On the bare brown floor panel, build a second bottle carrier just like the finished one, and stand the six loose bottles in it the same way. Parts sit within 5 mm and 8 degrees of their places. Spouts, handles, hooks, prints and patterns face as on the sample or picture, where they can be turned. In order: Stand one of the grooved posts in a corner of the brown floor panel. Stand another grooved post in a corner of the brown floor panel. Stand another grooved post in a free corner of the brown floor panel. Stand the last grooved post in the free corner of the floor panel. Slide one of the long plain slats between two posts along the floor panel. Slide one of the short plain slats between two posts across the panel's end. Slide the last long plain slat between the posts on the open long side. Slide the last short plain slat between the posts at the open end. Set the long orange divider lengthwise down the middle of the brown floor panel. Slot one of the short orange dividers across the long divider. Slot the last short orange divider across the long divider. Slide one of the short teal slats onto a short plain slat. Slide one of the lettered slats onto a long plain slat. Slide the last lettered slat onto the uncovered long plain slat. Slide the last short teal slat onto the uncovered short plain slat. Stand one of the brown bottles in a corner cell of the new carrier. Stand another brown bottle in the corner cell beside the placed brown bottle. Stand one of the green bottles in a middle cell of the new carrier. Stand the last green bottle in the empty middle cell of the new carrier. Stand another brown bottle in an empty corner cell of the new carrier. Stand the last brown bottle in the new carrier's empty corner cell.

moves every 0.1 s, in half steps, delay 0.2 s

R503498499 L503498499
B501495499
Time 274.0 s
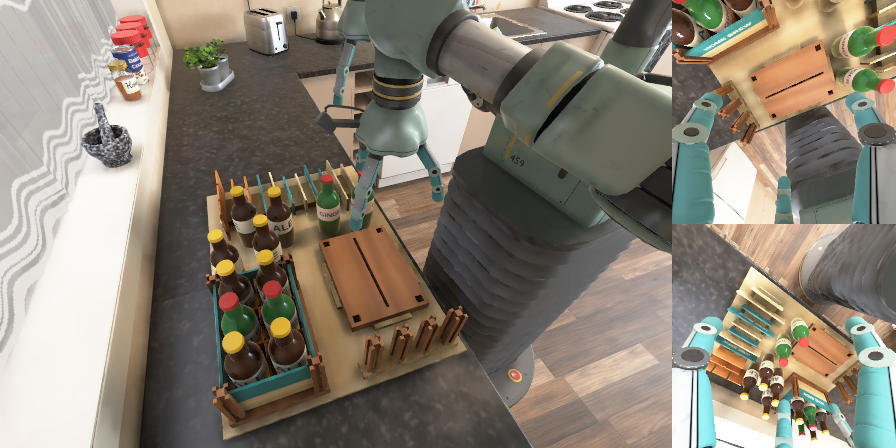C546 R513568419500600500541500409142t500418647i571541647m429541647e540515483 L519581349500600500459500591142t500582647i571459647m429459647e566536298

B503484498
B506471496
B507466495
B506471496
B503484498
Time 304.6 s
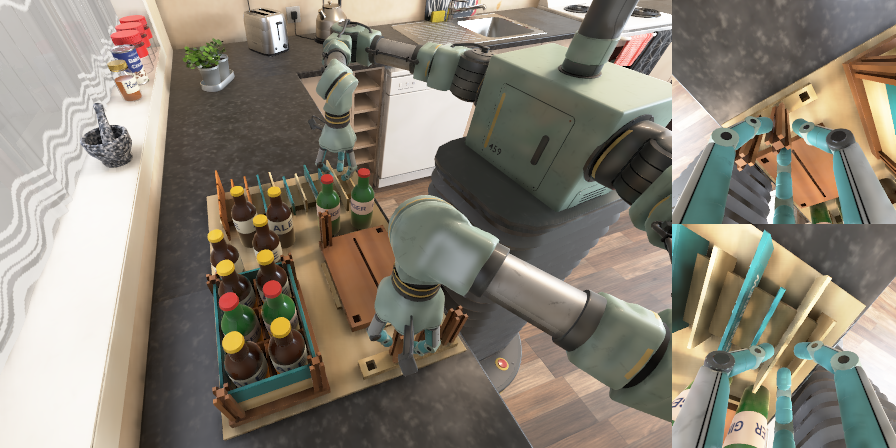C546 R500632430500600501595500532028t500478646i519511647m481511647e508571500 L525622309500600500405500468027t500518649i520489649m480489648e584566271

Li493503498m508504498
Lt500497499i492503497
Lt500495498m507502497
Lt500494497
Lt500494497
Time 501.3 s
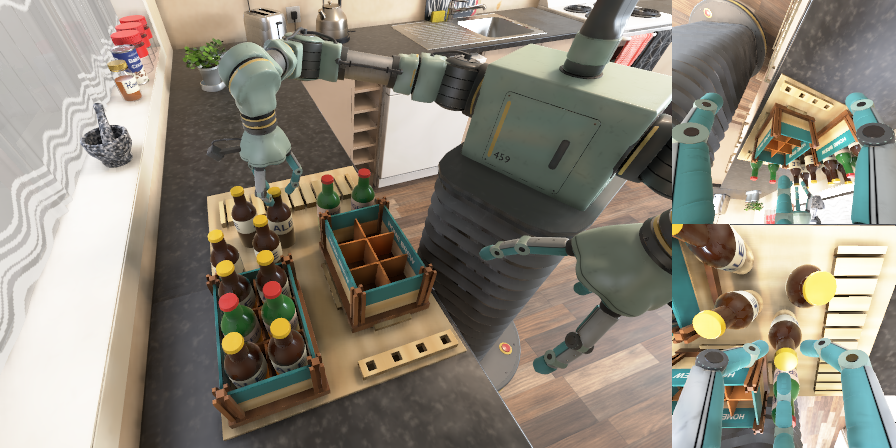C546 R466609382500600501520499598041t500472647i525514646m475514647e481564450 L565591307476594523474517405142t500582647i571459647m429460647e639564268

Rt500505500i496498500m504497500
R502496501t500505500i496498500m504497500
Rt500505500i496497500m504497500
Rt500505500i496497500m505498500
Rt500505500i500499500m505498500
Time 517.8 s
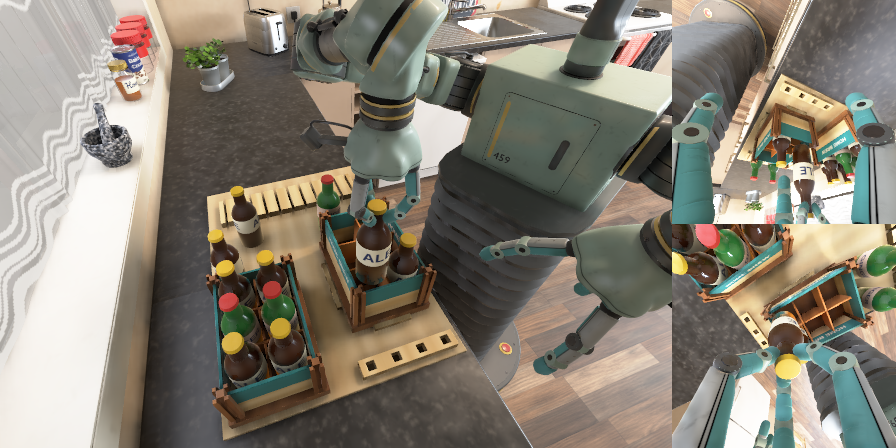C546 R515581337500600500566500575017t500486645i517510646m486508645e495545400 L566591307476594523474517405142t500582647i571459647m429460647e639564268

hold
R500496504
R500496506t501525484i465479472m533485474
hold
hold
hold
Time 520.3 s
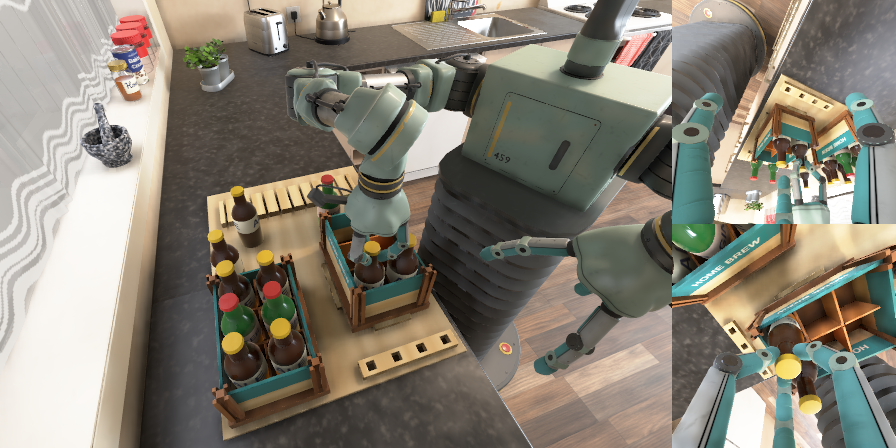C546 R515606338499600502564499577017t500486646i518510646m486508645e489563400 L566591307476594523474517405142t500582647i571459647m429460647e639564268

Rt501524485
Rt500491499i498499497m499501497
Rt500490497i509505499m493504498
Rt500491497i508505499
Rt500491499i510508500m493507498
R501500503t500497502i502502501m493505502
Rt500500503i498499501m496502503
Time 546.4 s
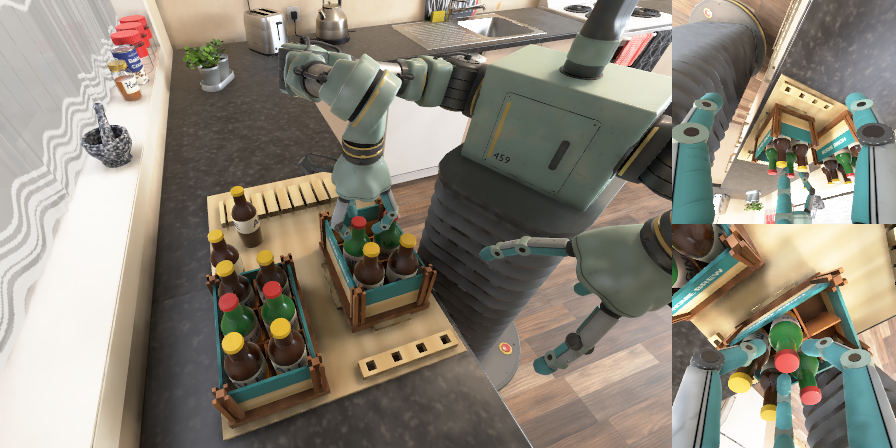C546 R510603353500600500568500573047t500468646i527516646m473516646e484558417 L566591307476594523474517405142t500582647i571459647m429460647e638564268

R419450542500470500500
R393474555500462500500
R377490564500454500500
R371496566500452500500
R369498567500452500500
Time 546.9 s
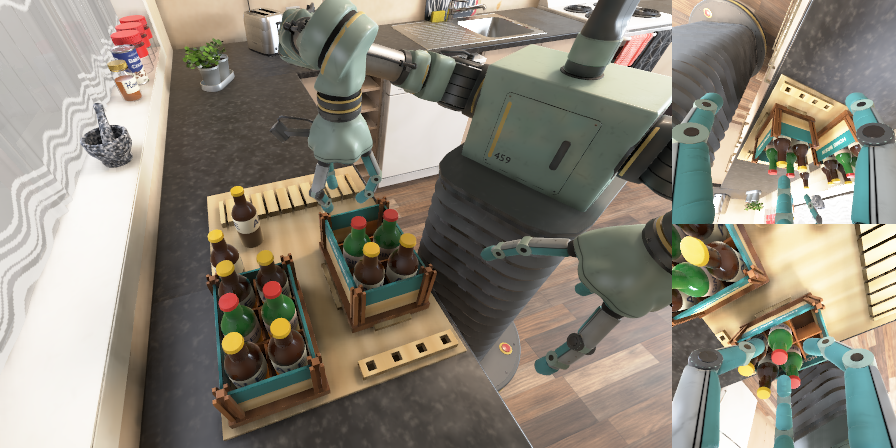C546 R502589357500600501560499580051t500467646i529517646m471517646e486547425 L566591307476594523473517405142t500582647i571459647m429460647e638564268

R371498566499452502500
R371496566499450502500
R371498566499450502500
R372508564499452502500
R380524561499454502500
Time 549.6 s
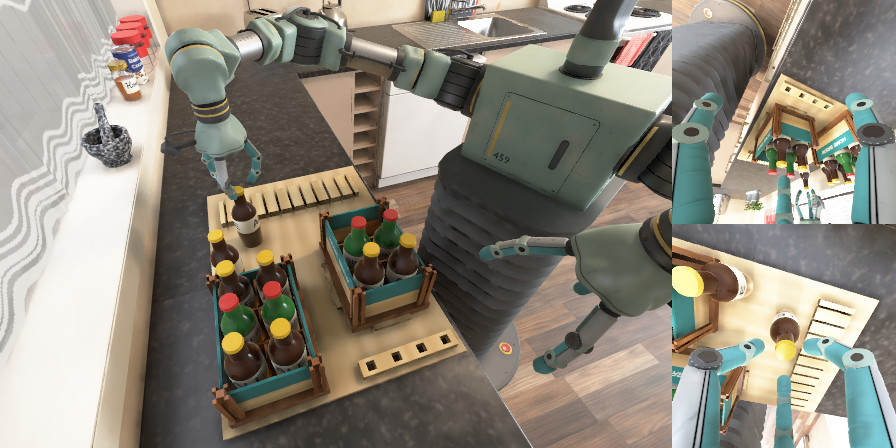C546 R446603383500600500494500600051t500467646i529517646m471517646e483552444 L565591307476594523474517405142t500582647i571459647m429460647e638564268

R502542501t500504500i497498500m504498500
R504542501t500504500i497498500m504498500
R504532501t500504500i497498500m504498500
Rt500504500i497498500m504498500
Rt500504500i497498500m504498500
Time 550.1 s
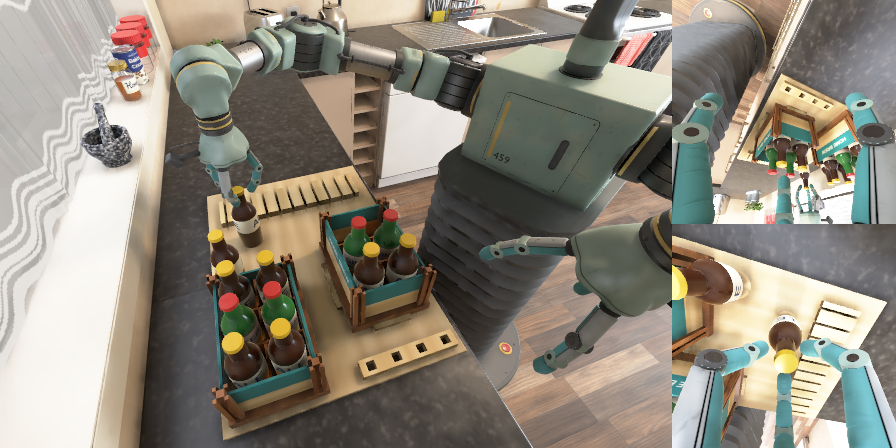C546 R446610383500600500494500600040t500472646i525514646m476514646e482555444 L565591307476594523474517405142t500582647i571459647m429460647e638564268

Rt500504500i497498500m504498500
Rt500504500i497498500m504498500
Rt500504500i497499500m504497500
Rt500504500i497499500m504497500
Rt500504500i497498500m504497500
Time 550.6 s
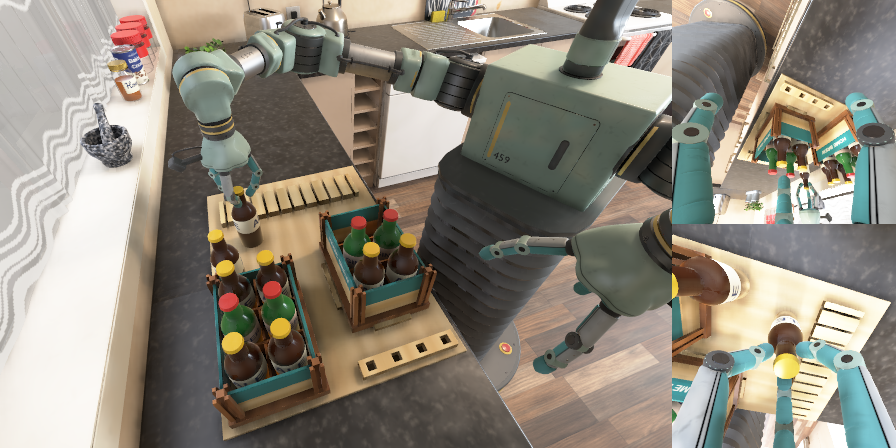C546 R447611383500600500494500600030t500478646i521512646m481511646e482557445 L565591307476594523474517405142t500582647i571459647m429460647e638564268

Rt500504500i497498500m504498500
Rt500504500i501501500m499500500
Rt500504498i494497497m507496496
R502498501t500514492i479488488m520488487
Rt500523485i468482478m531482476
Rt500526483i466480474m533481473
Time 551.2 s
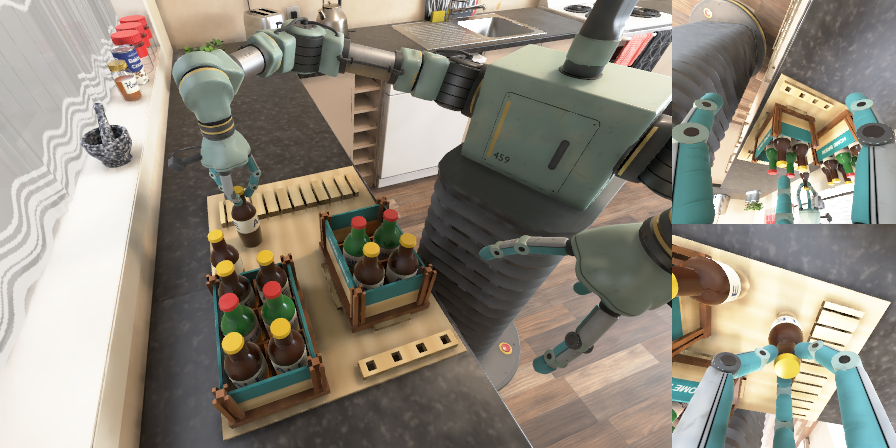C546 R447611383500600500494500600022t500483647i520511647m484509647e482557445 L565591307476594523474517405142t500582647i571459647m429460647e638564268

R504488501t500525484
R504474501i467481475m533482474
R506444500500502500500
R511408498500504500500
R525376497500512500500e516442481
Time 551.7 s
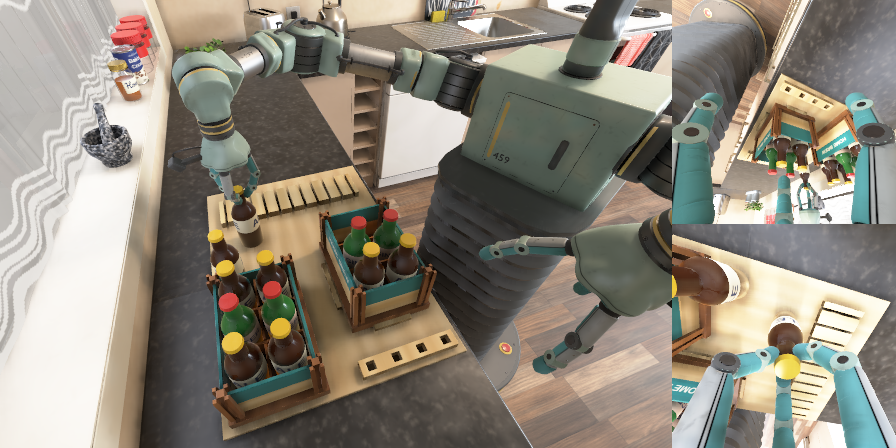C546 R446611383500600500494500600018t500485645i518510645m486507645e482556445 L565591307476594523474517405142t500582647i571459647m429460647e639564268

R543362495501522503500
R560362493501532503500
R574368492502540501500
R583388491500544500500
R590414490500548500500
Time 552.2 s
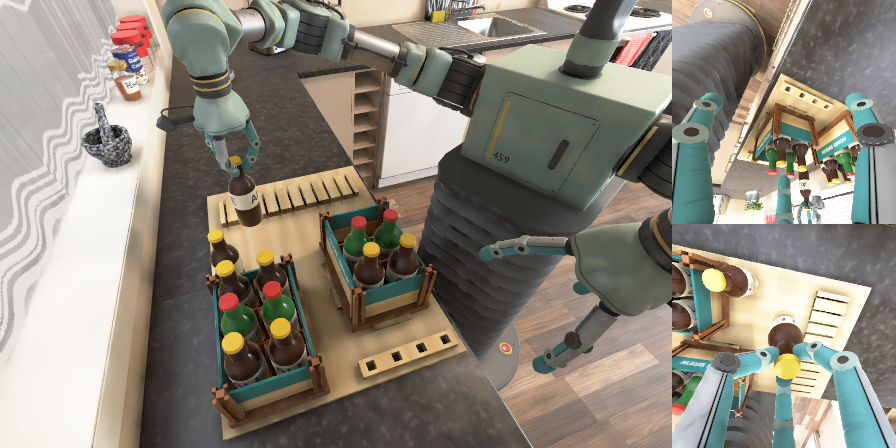C546 R451589382499600500504500600018t500485645i518510645m486507645e485545443 L565591307476594523474517405142t500582647i571459647m429460647e639564268

R592446490500550500500
R592472490500550500500m533483474
R592486490500550500500
R592494490498552499500
R594496491499552497500
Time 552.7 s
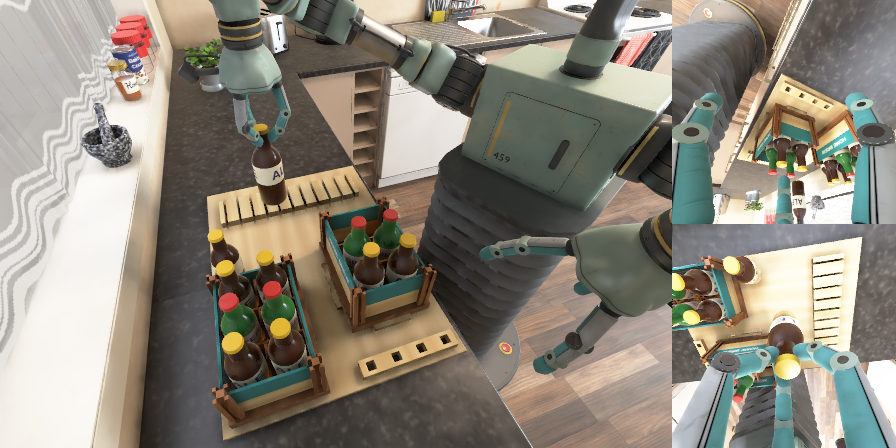C546 R468573380499600501536500593018t500485645i518510645m486507645e489537444 L566591307476594523474517405142t500582647i571459647m429460647e639564268

R592496490499552497500
R592496490501552498500
R592494490500552500500
R592496490500552500500
R594496491500550500500
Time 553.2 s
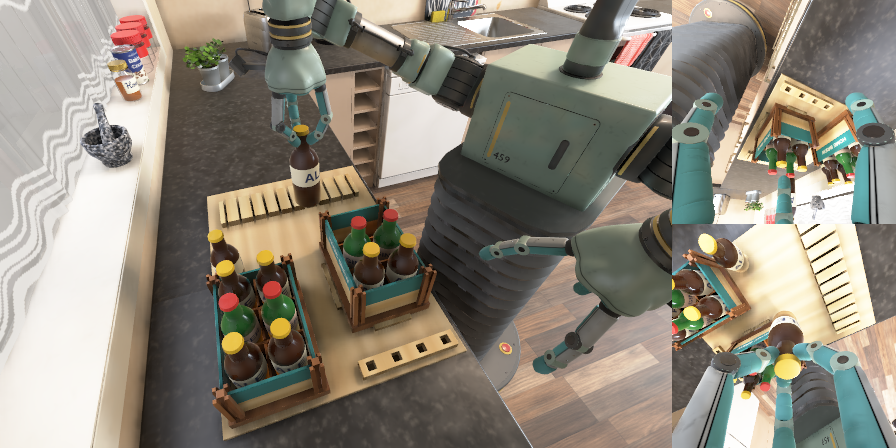C546 R486573378500600500567500575018t500485645i518510645m487508645e488539444 L565591307476594523474517405142t500582647i571459647m429460647e638564268

R591496492500550500500
R591496492500550500500
R591494492501552498500i466481474m533484474
R589496492501550498500e500506451
R580504492501546498500e498510454
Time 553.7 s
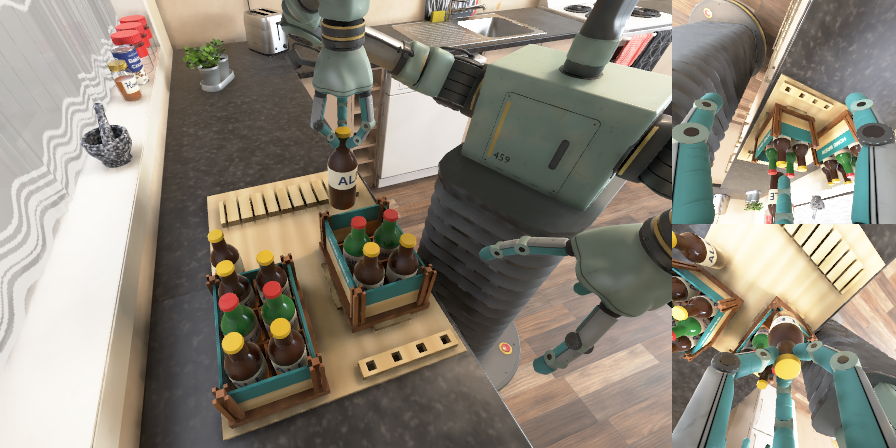C546 R503573376499600500587501550018t500485645i518510645m487508645e487541438 L565591307476594523474517405142t500582647i571459647m429460647e638564268

R564520495500536500500e495522457
R544532498500524500500e489534468
R524540499500514500500e487540478
R510534502e489532489
Re493520497
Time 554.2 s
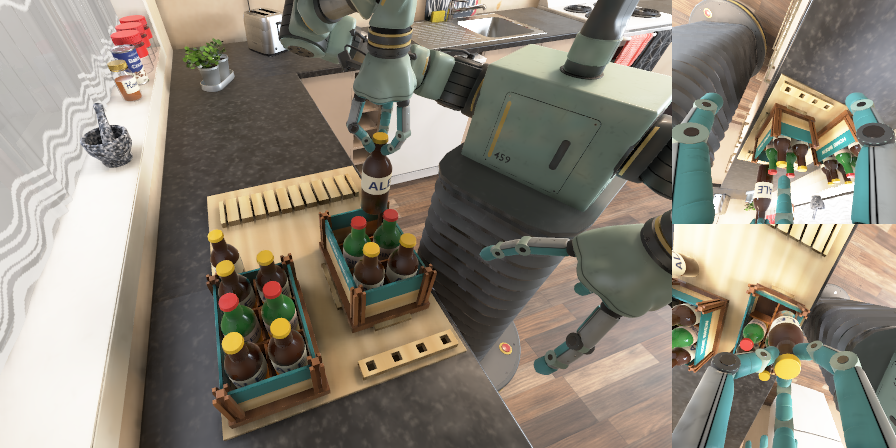C546 R519576374499600501598501519018t500486645i518510645m487508645e486544429 L566591307476594523474517405142t500582647i571459647m429460647e638564268

hold
hold
hold
hold
hold
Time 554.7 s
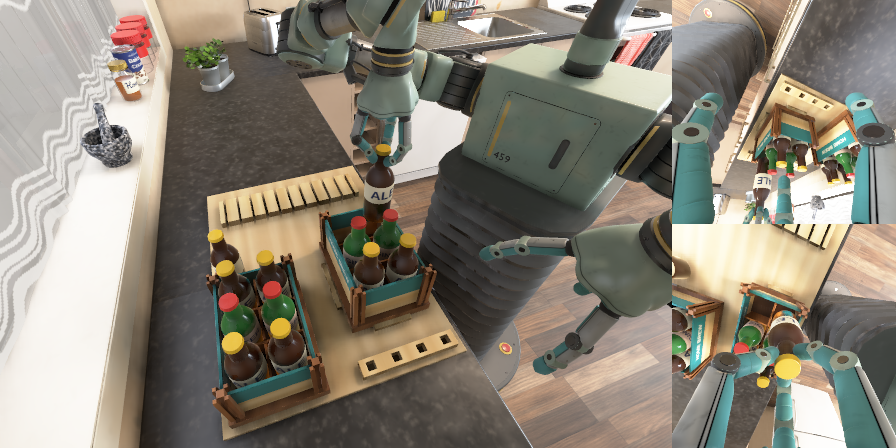C546 R520581374500600501599500517018t500486645i518510645m487508645e485548428 L565591307476594523474517405142t500582647i571459647m429460647e639564268

R501496503
hold
R501496503
hold
Ri465482474m533485475
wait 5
R499504502499500497500
R497516501499502497500
R497534501
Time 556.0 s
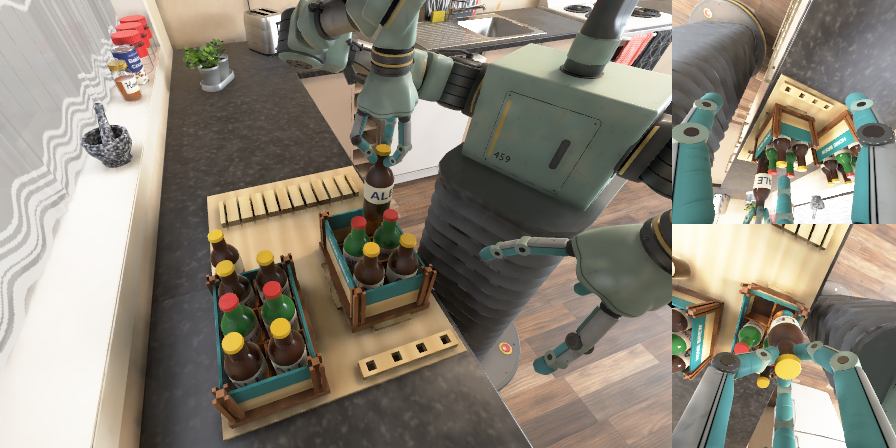C546 R520581374500600501599500517018t500486645i518510645m487508645e485548428 L566591307476594523474517405142t500582647i571459647m429460647e639564268

R500548500
R500566500
R500580500
R500588500t501524485i465482473
R501584498
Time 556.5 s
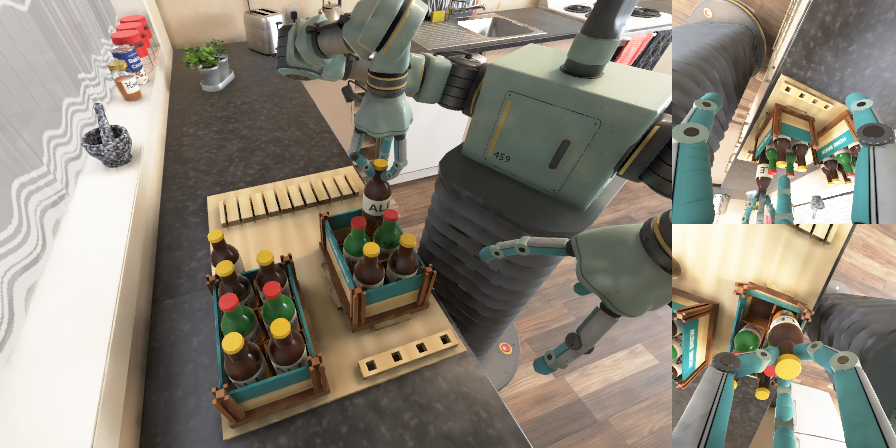C546 R520591374501600500599499516018t500486645i518510645m487508645e483554428 L565591307476594523474517405142t500582647i571459647m429460647e639564268

R500566500
R502542501
R501520503
hold
hold
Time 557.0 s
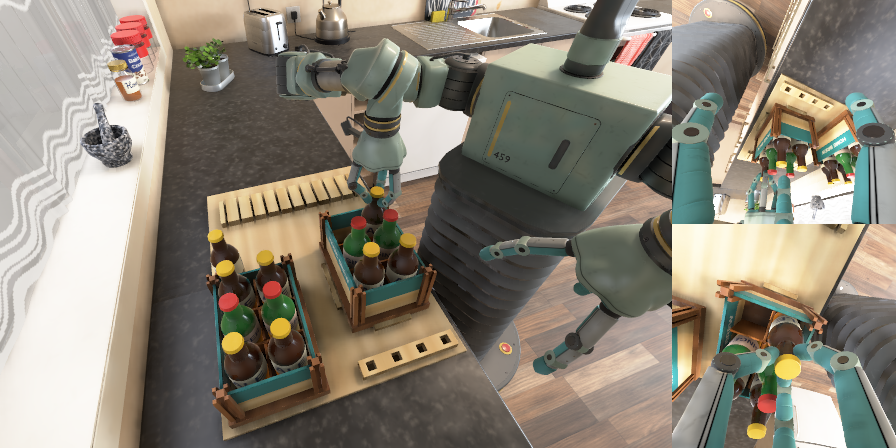C546 R519605373501600500599499516018t500486645i518510645m487508645e481566428 L565591307476594523474517405142t500582647i571459647m429460647e639564268

hold
hold
Rt500490500i499500498m500501497
Rt500488499i509505500m493504499
Rt500489497i508505498m493505498
Rt500493499i509506499m493506498
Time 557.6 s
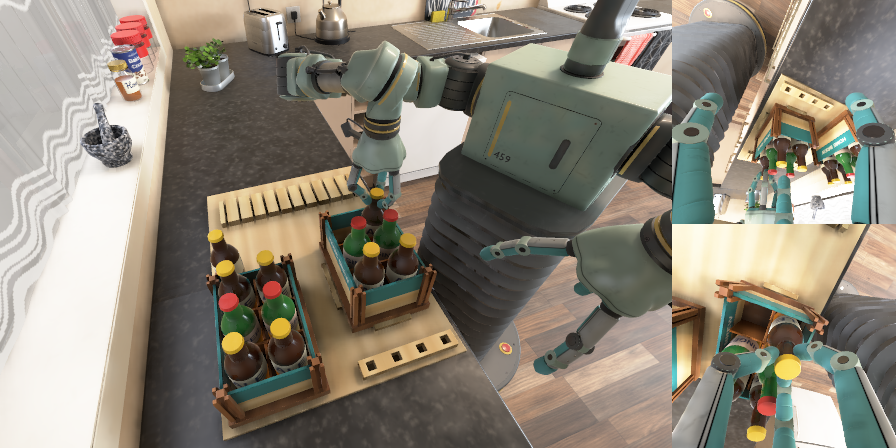C546 R519606373501600500599499516018t500486645i518510645m487508645e481567428 L566591307476594523474517405142t500582647i571459647m429460647e639564268

R502500501t500500502i502501501m492505501
R502500501t500502503i498499502m496502502
Rt500502503m499500503
Ri497498501m501498502
hold
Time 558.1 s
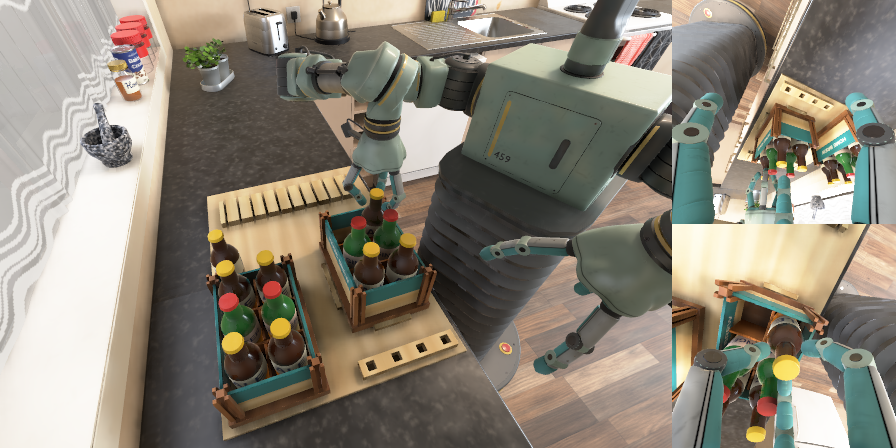C546 R519606373501600500599499516040t500474644i526515645m476515644e481567428 L566591307476594523474517405142t500582647i571459647m429460647e639564268

hold
hold
R501484503t500494500i504502500m497502500
R501466503t500491500i507504500m494504500
R501436503
R496414500
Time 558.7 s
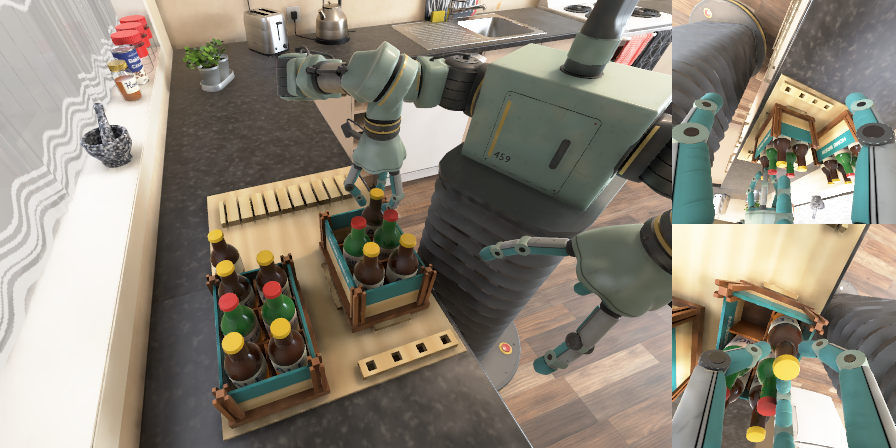C546 R519605373501600500599499516040t500472647i525514646m475514646e481567428 L566591307476594523474517405142t500582647i571459647m429460647e639564268

R478414496i501501500
R453428488500502500500
R421456478499504502500
R391478471497504503500
R372492465496504505500
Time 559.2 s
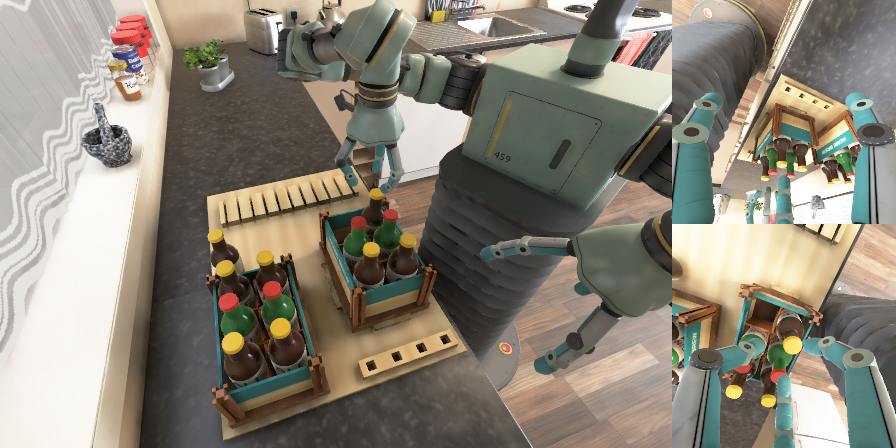C546 R515591372501600500599499515052t500466647i529517646m471517646e482556429 L566591307476594523474517405142t500582647i571459647m429460647e639564268

R366498465496504505500
R364498464496506505500
R364498462498506506500
R364498462498506506500
R365498461497504507500
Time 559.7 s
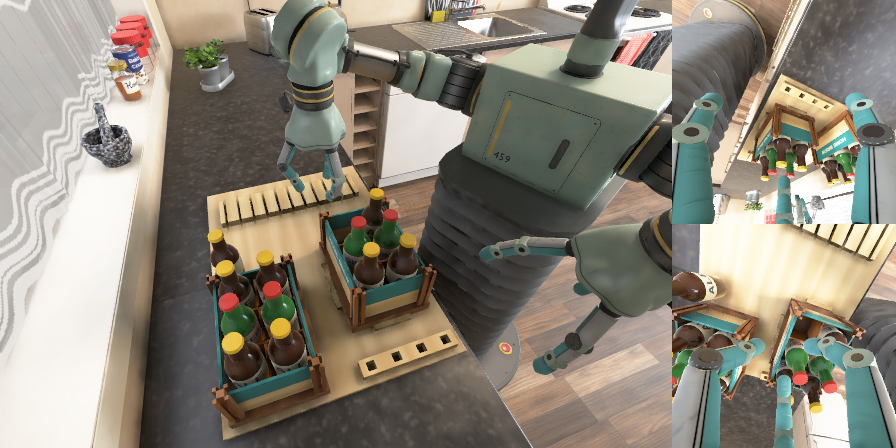C546 R489589364499600498599501512052t500466647i529517646m471517646e483552433 L565591307476594523474517405142t500582647i571459647m429460647e639564268

R364498462495504507500
R364500462495504507500
R366508463496504505500
R374520464498504506500
R398548469498504506500
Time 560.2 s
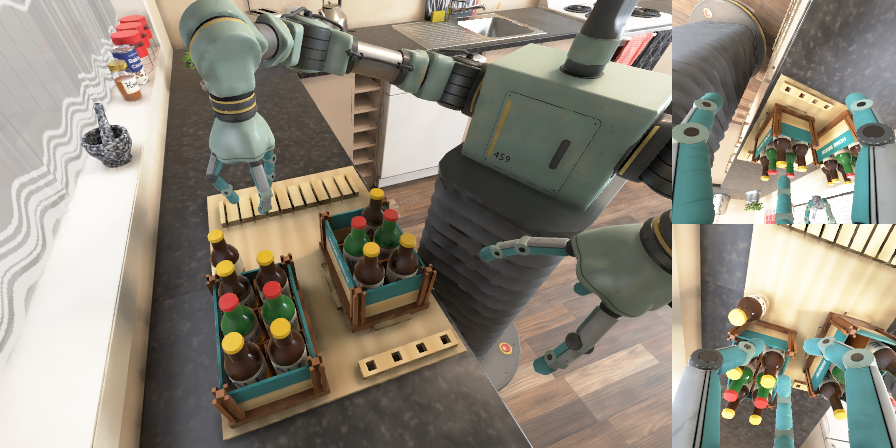C546 R461590356496600497600504509052t500466647i529517646m471517646e485549425 L566591307476594523474517405142t500582647i571459647m429460647e639564268

R423568477
R456572487
R479556494
R496532500
hold
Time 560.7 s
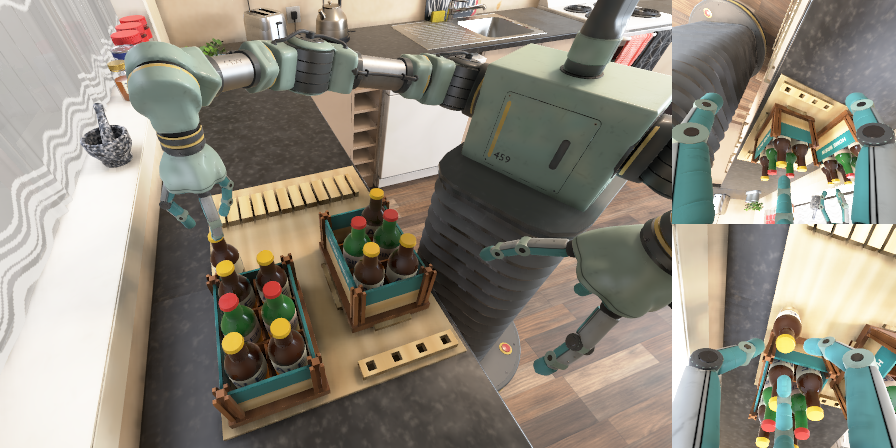C546 R443599351494600496600506507052t500466647i529517646m471517646e487554411 L566591307476594523474517405142t500582647i571459647m429460647e639564268

hold
hold
hold
hold
R504498501
hold
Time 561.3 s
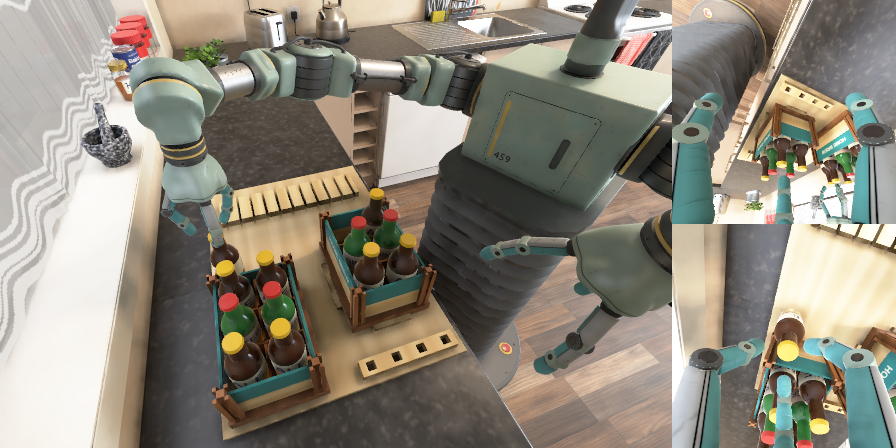C546 R442603351494600496600507507052t500466647i529517646m471517646e486557411 L566591307476594523474517405142t500582647i571459647m429460647e639564268

R506498502
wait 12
R503498503
hold
hold
hold
hold
hold
R502512505500502500500t500505500i496498500m504498500
R502528505
R502542505t500505500i496498500m504498500
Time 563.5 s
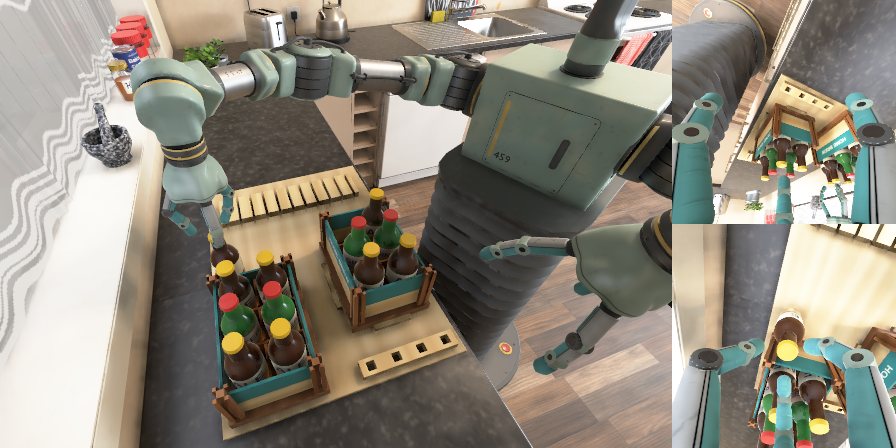C546 R443603351494600496600507507052t500466647i529517646m471517646e486557411 L566591307476594523474517405142t500582647i571459647m429460647e639564268

R500542504t500505500i496498500m504498500
R500530504t500505500i497498500m504498500
R503514503t500505500i497498500m504498500
Rt500505500i496498500m504497500
Rt500505500i497498500m504497500
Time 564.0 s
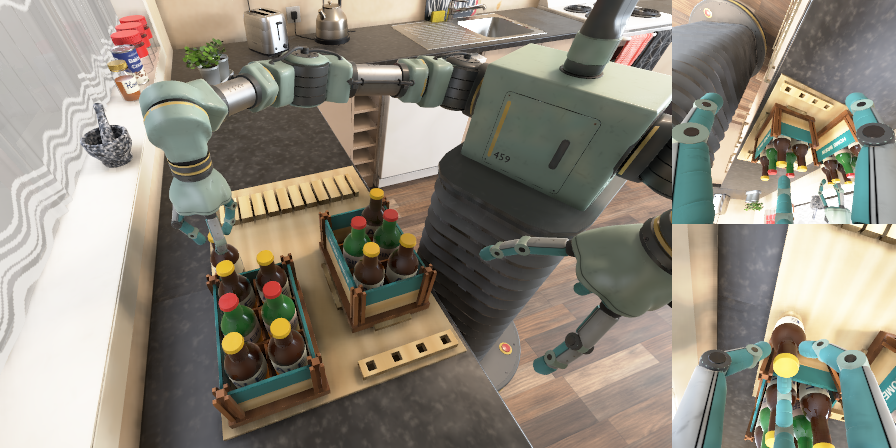C546 R442610351494600496600507506038t500474646i524514646m476514646e485561413 L565591307476594523474517405142t500582647i571459647m429460647e639564268

Rt500505500i496498500m504497500
Rt500505500i496498500m504498500
Rt500505500i496498500m504498500
Rt500505500i496497500m504498500
Rt500501499i499499499m501499499
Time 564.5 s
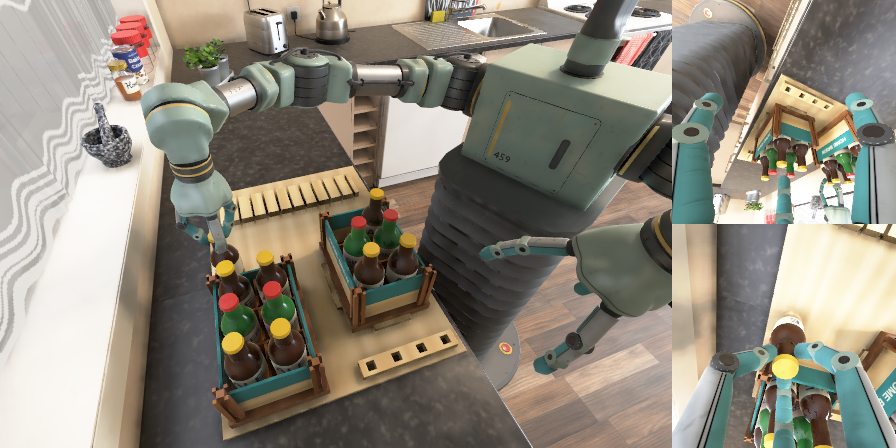C546 R443611351494600496600507506024t500482647i519511646m482510646e485561413 L566591307476594523474517405142t500582647i571459647m429460647e639564268

Rt500511494i486491492m514492492
Rt500522487i473485482m526485482
Rt500528482i466481474m533481474
hold
hold
R503486503
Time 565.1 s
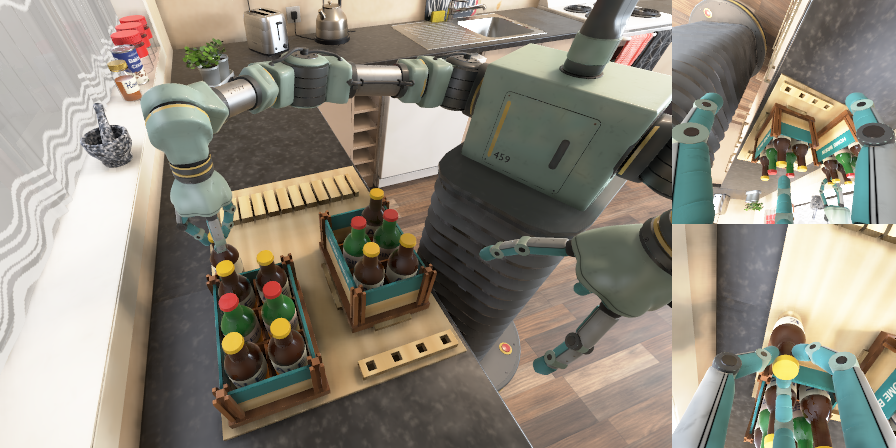C546 R442611351494600496600507506018t500486646i516510645m485509645e485561413 L565591307476594523474517405142t500582647i571459647m429460647e639564268

R503472503
R506446502
R511420504500498500500
R534400511500490500500e511452498
R559390519500480500500e508448524
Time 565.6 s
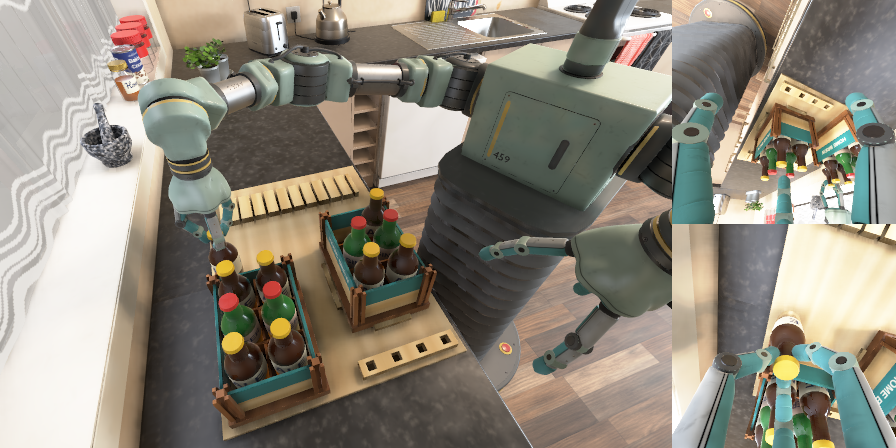C546 R442608351494600496600506506018t500486645i516510645m485508645e485560413 L565591307476594523474517405142t500582647i571459647m429460647e639564268

R588394528500470500500e502448550
R605400532500462500500
R615406534500458500500
R621410536500456500500
R626420536500454500500
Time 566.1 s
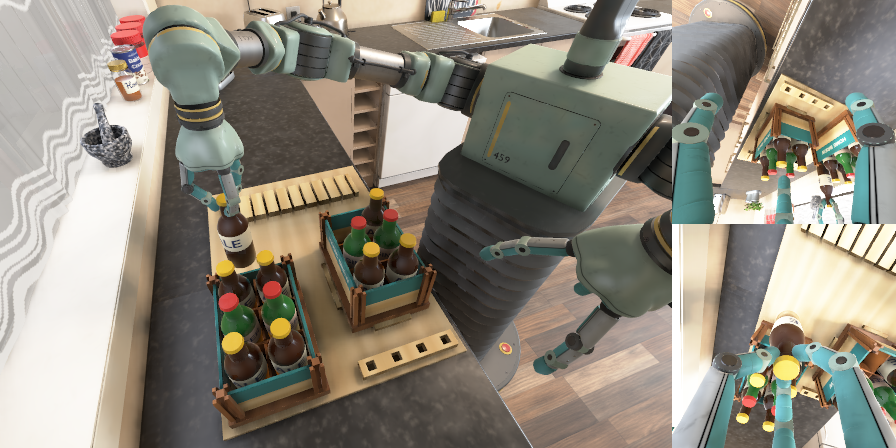C546 R454589354494600495598507520018t500486645i516510645m485509645e486549420 L566591307476594523474517405142t500582647i571459647m429460647e639564268

R631432538501454498500
R637454540501452498500
R640472542501450498500
R637486540501450498500
R627496538501454498500t500525484m533482474
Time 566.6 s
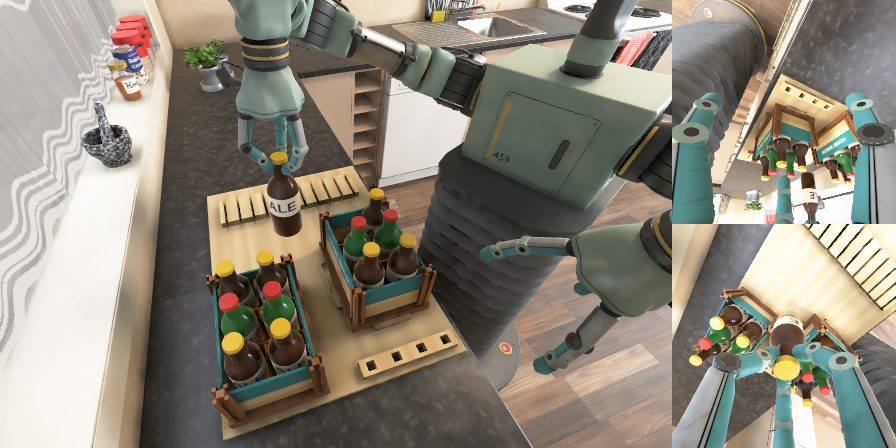C546 R479574361495600493587507549018t500486645i516510645m485509645e487540431 L566591307476594523474517405142t500582647i571459647m429460647e639564268

R600512530501464498500
R571528521501474498500
R539538511
R518538505
R506528502
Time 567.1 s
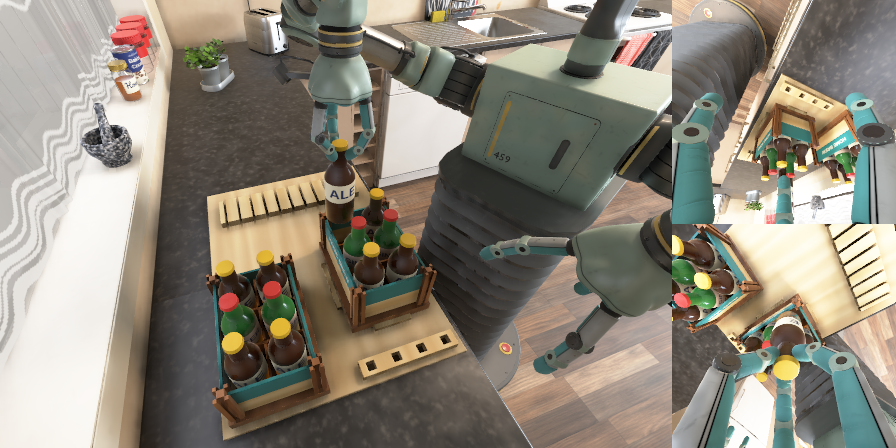C546 R502575368498600493568507573018t500486645i516510645m485509645e487541436 L566591307476594523474517405142t500582647i571459647m429460647e639564268

hold
hold
hold
hold
hold
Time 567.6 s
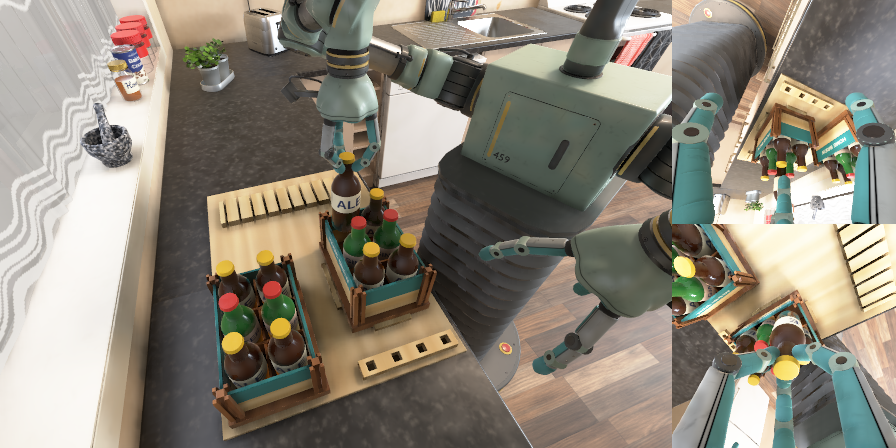C546 R504581368499600493567506574018t500486645i516510645m485509645e485545436 L565591307476594523474517405142t500582647i571459647m429460647e638564268

hold
hold
hold
R502494501
hold
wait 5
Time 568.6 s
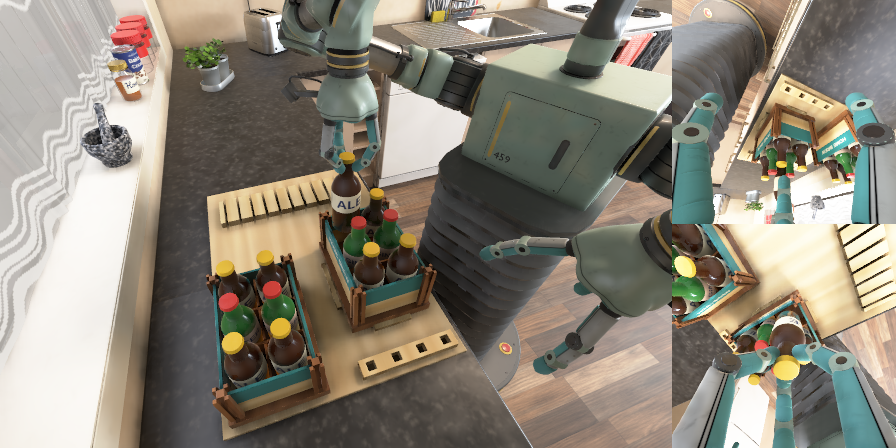C546 R504581368499600493567506574018t500486645i516510645m485509645e485545436 L565591307476594523474517405142t500582647i571459647m429460647e639564268

R501496503502500501500m533483474
R500496504504502500500
R500504504
R502512505
R503524503
R501532503
R501544503
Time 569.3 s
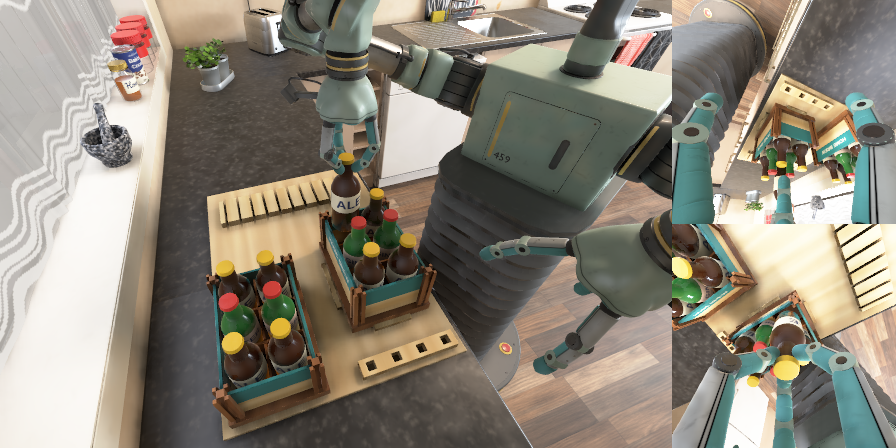C546 R504582369499600495567505574018t500486645i516510646m485509645e485545436 L566591307476594523474517405142t500582647i571459647m429460647e639564268

R501554503
R504568501
R504578500
R504578500
R504566501
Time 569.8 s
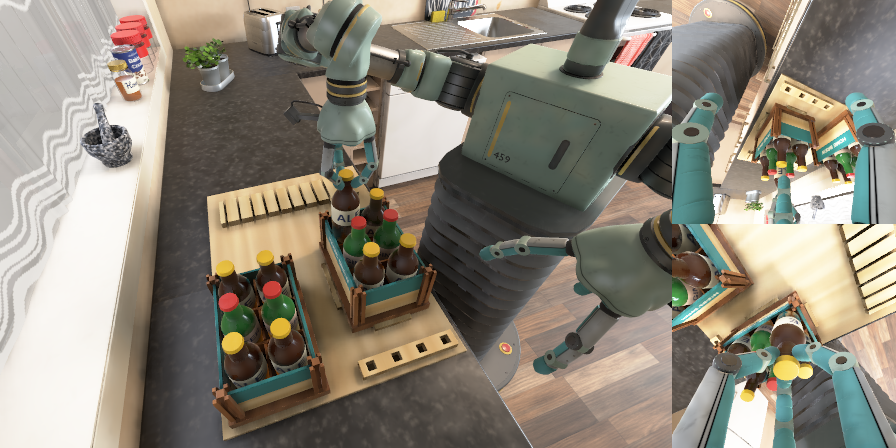C546 R504592369499600495567505574018t500486645i516510646m485509645e483552436 L565591307476594523474517405142t500582647i571459647m429460647e639564268

R504546501
R504528501
hold
hold
Rt500525485i466482474
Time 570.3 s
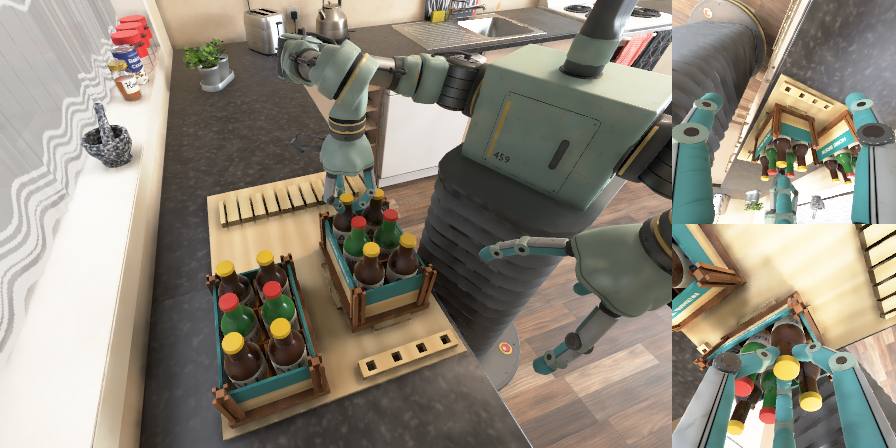C546 R504605368499600495567504574018t500486645i516510646m485509645e481560436 L565591307476594523474517405142t500582647i571459647m429460647e639564268

hold
hold
Rt500491500i500500498m500500498
Rt500488498i508504498m493504498
Rt500490497m493505498
Rt500492499i508506499m492506499
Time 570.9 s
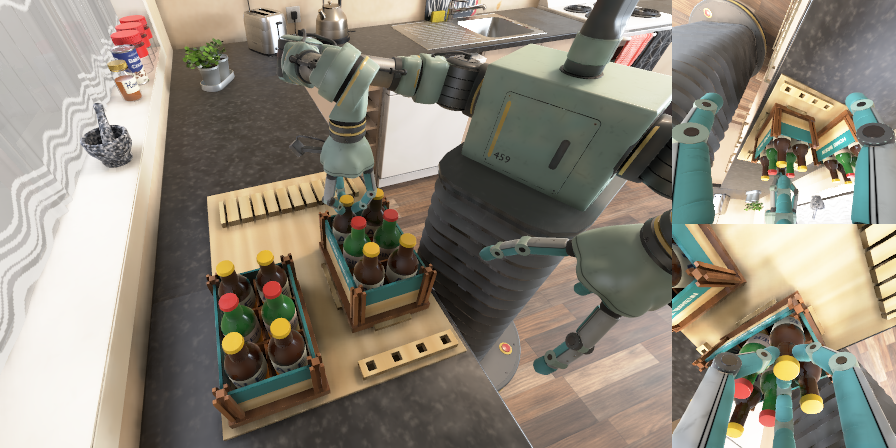C546 R504606368499600495567505574018t500486645i516510645m485509645e481561436 L566591307476594523474517405142t500582647i571459647m429460647e639564268

R501500503t500499502i504503502m495504502
Rt500501503i500500503m498501503
Rm500499503
Rt500501501
hold
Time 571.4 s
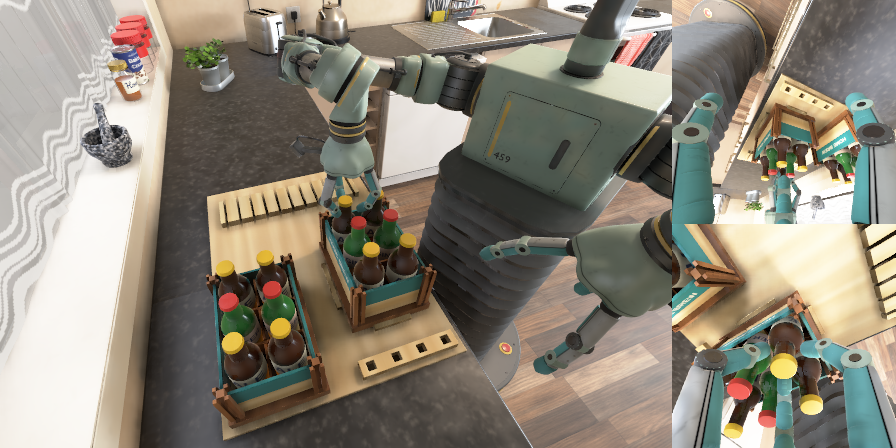C546 R504606368499600495567505574040t500474645i525515645m476515645e481561436 L566591307476594523474517405142t500582647i571459647m429460647e639564268

Ri499499500m501500500
Rm501500500
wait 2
R504482501t500490500i507504500m493504500
R504464501t500485500i512507500m488507500
R503428503
R503402510t500493500
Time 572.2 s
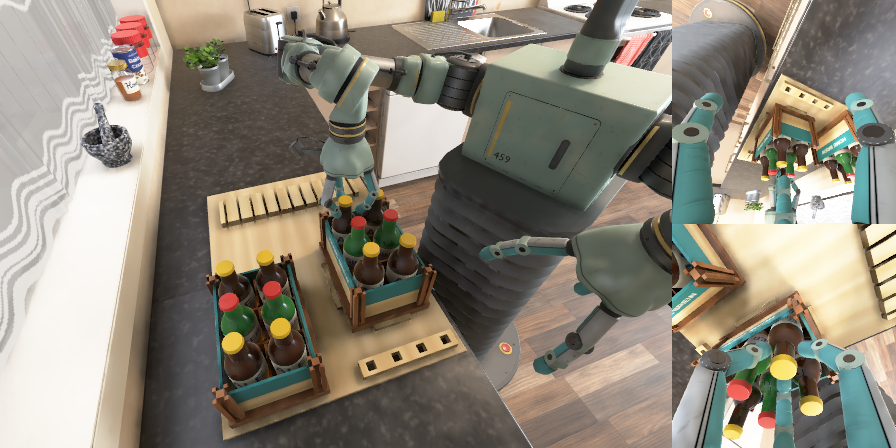C546 R504606368499600495567504574039t500473646i524514646m476514647e481561436 L566591307476594523474517405142t500582647i571459647m429460647e638564268

R503394531503500499500m498501500
R503404559
R501434597504500500500
R497462623504500500500
R498486639506500500500
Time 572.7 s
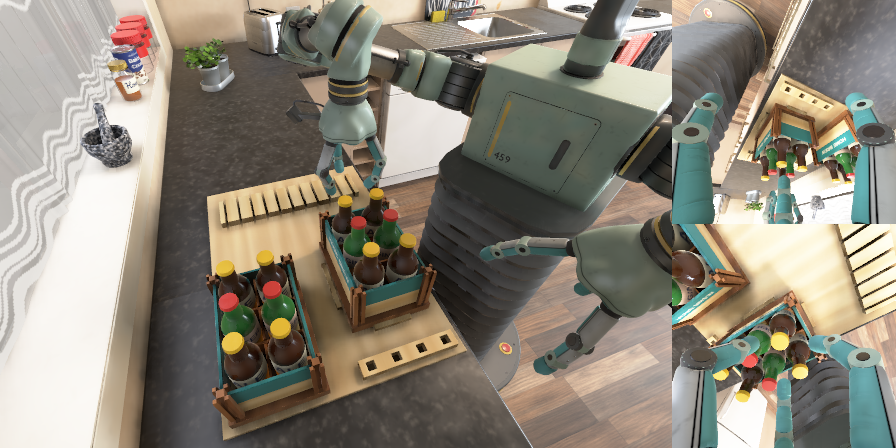C546 R504589372499600496567504574064t500460646i535520646m465520647e483550439 L566591307476594523474517405142t500582647i571459647m429460647e638564268

R497496634
R499502607504500500500
R501502575504500500500
R503502542
hold
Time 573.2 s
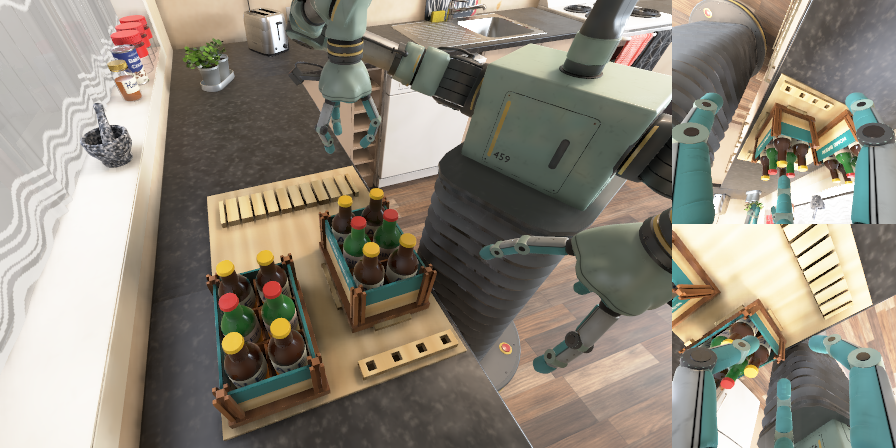C546 R504585397499600498567502574064t500460646i535520646m465520647e486549461 L565591307476594523474517405142t500582647i571459647m429460647e639564268

R502500505
hold
hold
hold
hold
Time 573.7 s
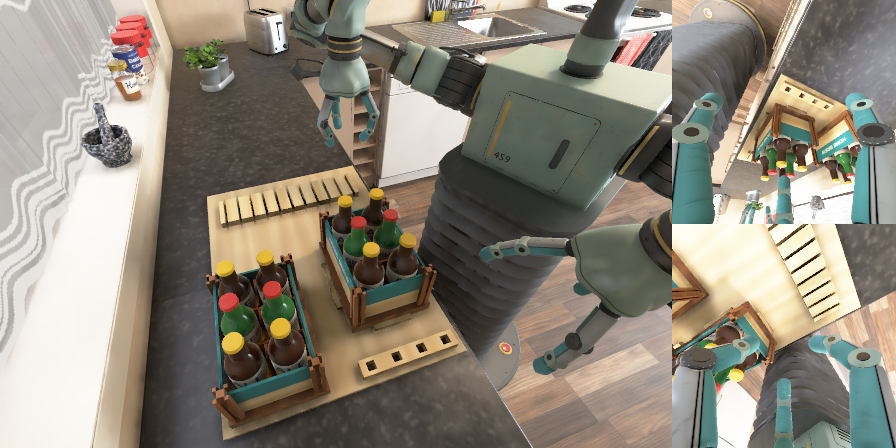C546 R504585402499600500567501574064t500460646i535520646m465520647e488550466 L565591307476594523474517405142t500582647i571459647m429460647e638564268

hold
hold
hold
hold
hold
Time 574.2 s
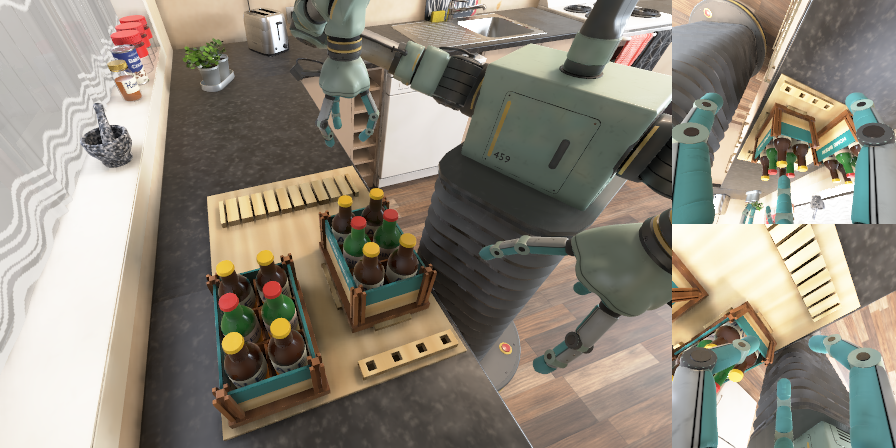C546 R504585402499600500567501574064t500460646i535520646m465520647e488550466 L565591307476594523474517405142t500582647i571459647m429460647e638564268

hold
